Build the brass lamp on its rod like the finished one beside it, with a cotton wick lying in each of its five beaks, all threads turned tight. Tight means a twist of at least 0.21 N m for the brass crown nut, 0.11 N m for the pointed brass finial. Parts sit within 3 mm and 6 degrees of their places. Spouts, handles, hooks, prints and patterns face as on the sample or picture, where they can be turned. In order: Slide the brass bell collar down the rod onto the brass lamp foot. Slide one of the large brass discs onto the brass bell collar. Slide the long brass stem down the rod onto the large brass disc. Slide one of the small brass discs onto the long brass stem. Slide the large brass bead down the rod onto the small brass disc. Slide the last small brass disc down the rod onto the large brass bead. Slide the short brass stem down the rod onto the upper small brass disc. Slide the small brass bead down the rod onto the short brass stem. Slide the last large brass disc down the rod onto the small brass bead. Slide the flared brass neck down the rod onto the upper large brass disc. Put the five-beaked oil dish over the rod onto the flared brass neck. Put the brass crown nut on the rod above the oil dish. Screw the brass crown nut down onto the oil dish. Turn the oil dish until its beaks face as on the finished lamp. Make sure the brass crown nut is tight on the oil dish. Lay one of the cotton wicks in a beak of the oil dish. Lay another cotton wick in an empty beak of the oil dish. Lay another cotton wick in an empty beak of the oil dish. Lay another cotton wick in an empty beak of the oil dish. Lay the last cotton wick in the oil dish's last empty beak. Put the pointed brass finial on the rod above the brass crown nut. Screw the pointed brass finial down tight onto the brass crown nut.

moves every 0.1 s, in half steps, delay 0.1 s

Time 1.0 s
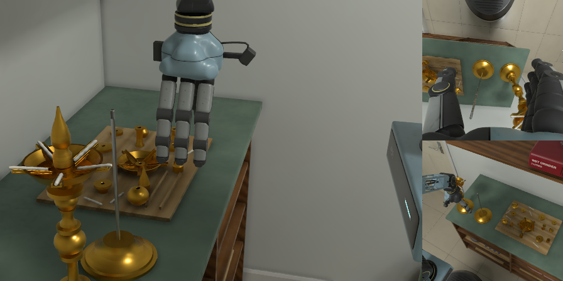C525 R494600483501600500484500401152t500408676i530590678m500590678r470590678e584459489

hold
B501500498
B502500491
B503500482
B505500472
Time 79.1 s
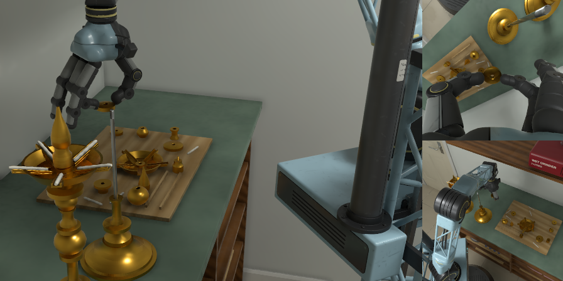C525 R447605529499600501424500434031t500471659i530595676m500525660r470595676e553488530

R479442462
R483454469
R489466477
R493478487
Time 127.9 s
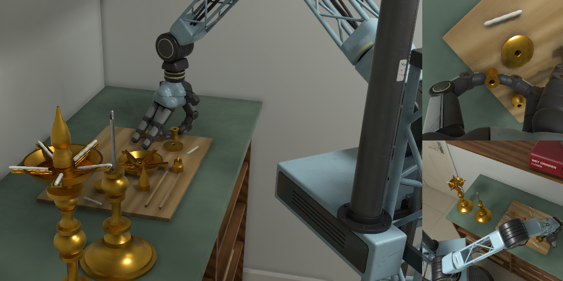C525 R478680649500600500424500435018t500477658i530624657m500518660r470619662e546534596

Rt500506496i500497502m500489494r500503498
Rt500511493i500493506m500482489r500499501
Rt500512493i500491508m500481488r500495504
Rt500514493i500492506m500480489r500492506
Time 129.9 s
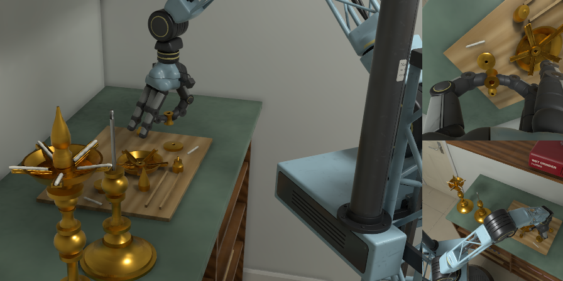C525 R474657624500600501424500435013t500479657i530605672m500515659r470602674e550511576

R480444405
R482442406
R483442405
R483444405
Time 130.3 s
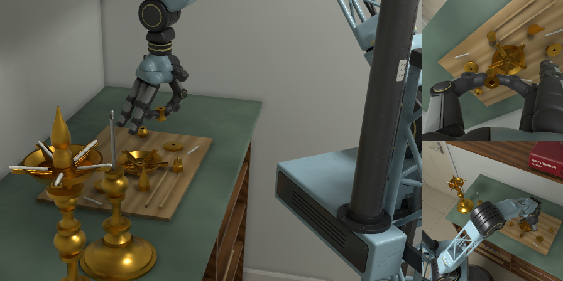C525 R470645604500600501424500435013t500479657i530605672m500515659r470602674e552502563

R482444404
R482444404
R483444405
R482444406
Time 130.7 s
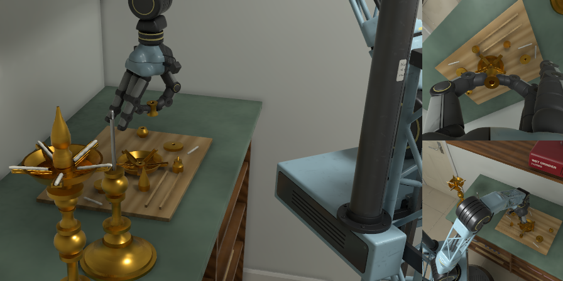C525 R466633583500600501424500435013t500479657i530605672m500515659r470602674e555494550

R482444404
R482442404
R483442405
R482444406
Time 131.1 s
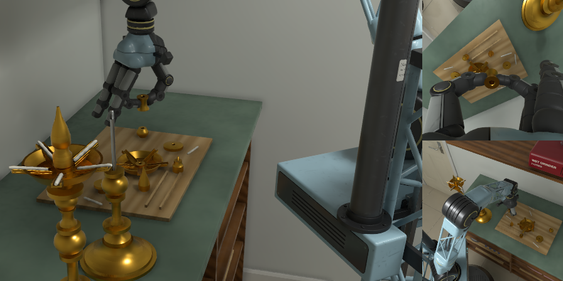C525 R463623565500600501424500435013t500479657i530605672m500515659r470602674e557490542

R480444405
R480444405
R483444405
R484444406
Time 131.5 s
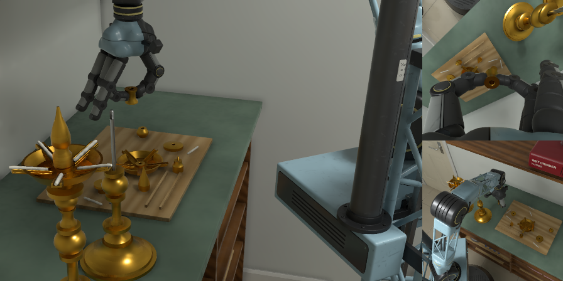C525 R459609543500600501424500435013t500479657i530605672m500515659r470602674e561485530

R483446408
R483450413
R486456425
R488462436
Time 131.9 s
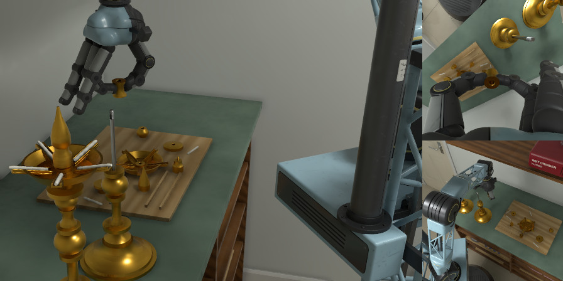C525 R456599526500600501424500436013t500479657i530605672m500515659r470602674e562484525

R491470450
R492476460
R495484474
R497492486
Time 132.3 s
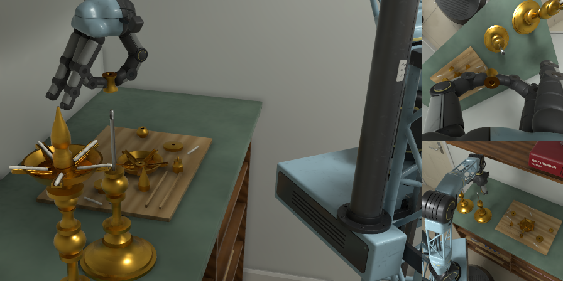C525 R453592513500600501424500435013t500479657i530605672m500515659r470602674e562484522

R500496494
R500496497
hold
hold
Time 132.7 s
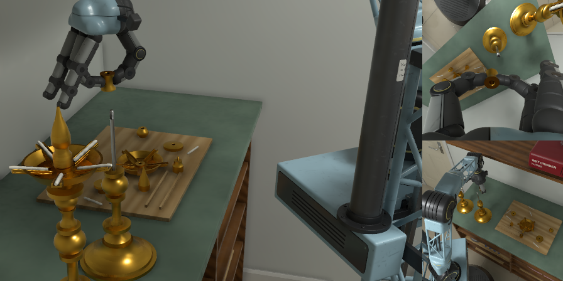C525 R453591512500600501424500435013t500479657i530605672m500515659r470602674e562484521

R500500500
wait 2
R503502492
R506506480
R510510468
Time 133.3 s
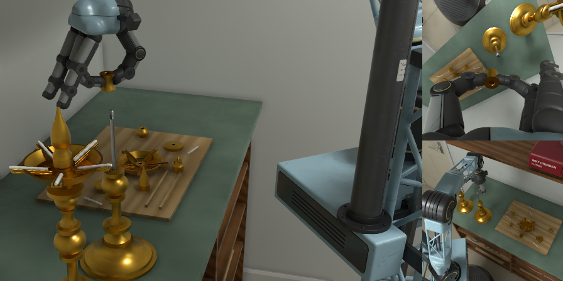C525 R454592511500600500424500435013t500479657i530605672m500515659r470602674e562484521

R512512463500502500500
R510514470
R507514479
R506516489
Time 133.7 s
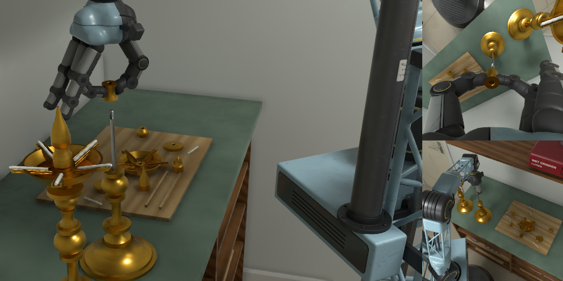C525 R456595504500600501423500436013t500479657i530605672m500515659r470602674e562483519

R503516494
R501516499
R500516500
R501518501
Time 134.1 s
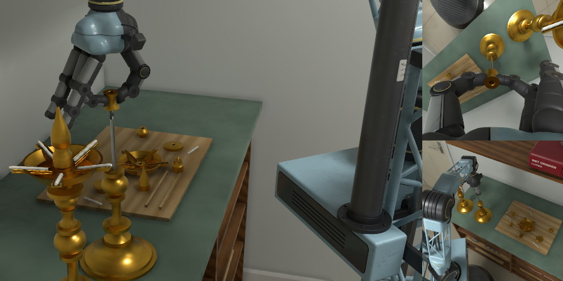C525 R456598503500600500423500436013t500479657i530605672m500515659r470602674e561484520

R501520501
R501526501507500507500
R501532499515500513500
R503536497521500519500
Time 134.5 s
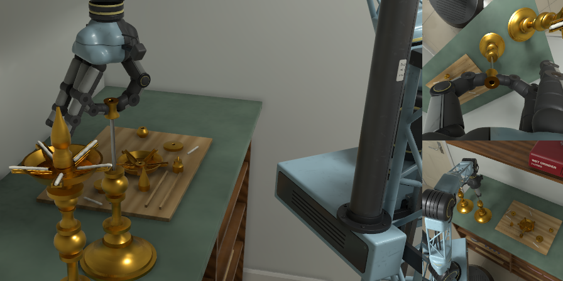C525 R456603504498600502423500436013t500479657i530605672m500515659r470602674e561484520

R501542499527500522500
R501544499528500523500
R501544499528498523500
R501546499528498523500
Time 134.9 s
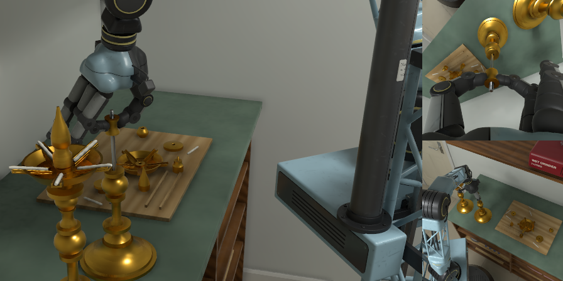C525 R456612504482596522423500436013t500479657i530605672m500515659r470602674e562483513

R501548499528500523500
R501548499527500522500
R500546500521500519500
R500542500513500510500
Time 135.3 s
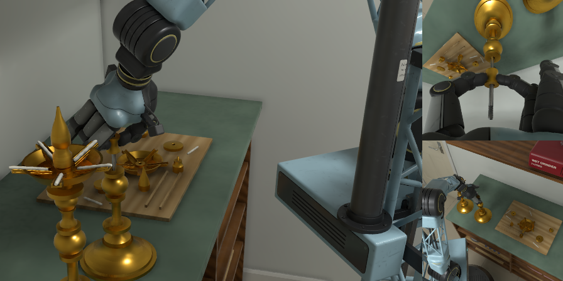C525 R456622504468587539423500436013t500479657i530605672m500515659r470602674e557484507

R499538501
R499528501503498503500
R499520501
R499514501501500501500
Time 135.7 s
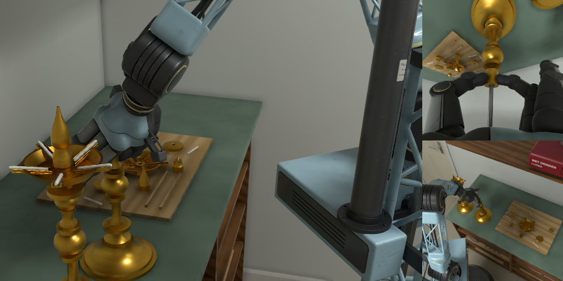C525 R456628504465584541423499436013t500479657i530605672m500515659r470602674e553486506

R499510501
R499506501
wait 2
Rt500507497m500489495r500503498
Rt500501500m500499500r500501500
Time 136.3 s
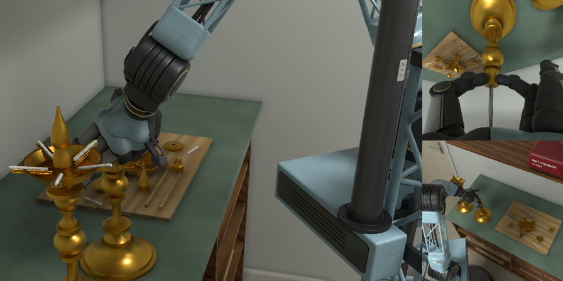C525 R456629504465584541423499436013t500479657i530605672m500515659r470601674e552486506

Rt500499500m500500501
hold
Rt500499500m500501500
Rt500499500i500501499r500501499
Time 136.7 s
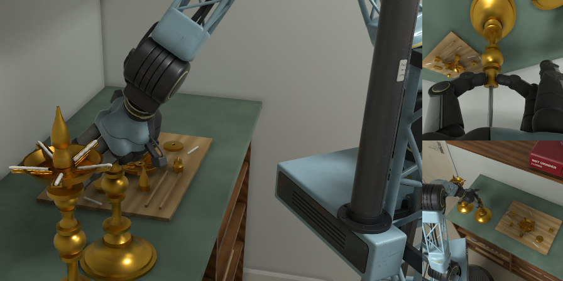C525 R456630504465584542423499436016t500477657i530605672m500516659r470602674e552486506

Rt500495501i500505497m500507500r500505497
Rt500490502i500512492m500512500r500514491
Rt500488501i500512492m500514501r500517488
Rt500490501i500511491m500511501r500512491
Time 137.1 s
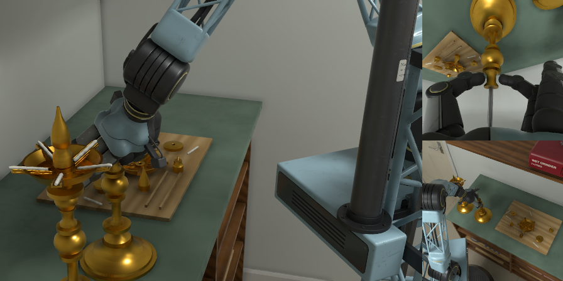C525 R455630504465584542423500436034t500469658i530614666m500527659r470613667e552487506

Rt500495501i500509492r500505496
Rt500499500i500507494r500505495
Ri500505496m500501500r500506495
hold
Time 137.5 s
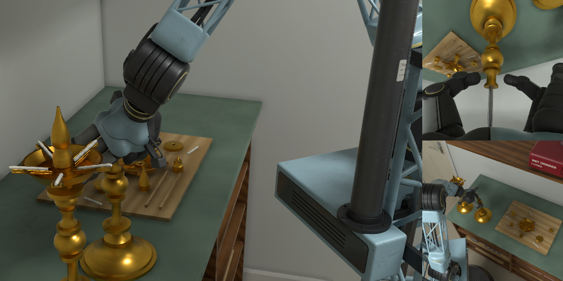C525 R455630504465584542423500436045t500465658i530624658m500533660r470621660e552487506

Ri500501499
Rr500501499
R503498497497500497500
R509496492493500493500i500502498
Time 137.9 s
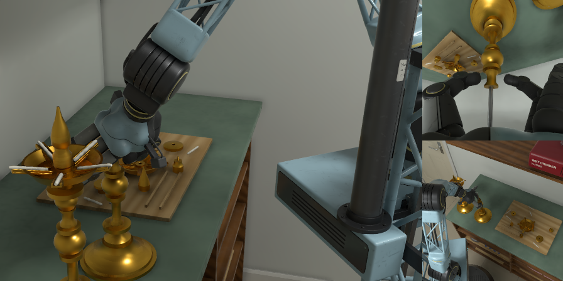C525 R456630504465584541423500436044t500465658i530623659m500533660r470624657e552487506

R516492485485500487500
R524488476476500481500
R534486472472500477500
R544486477471500476500
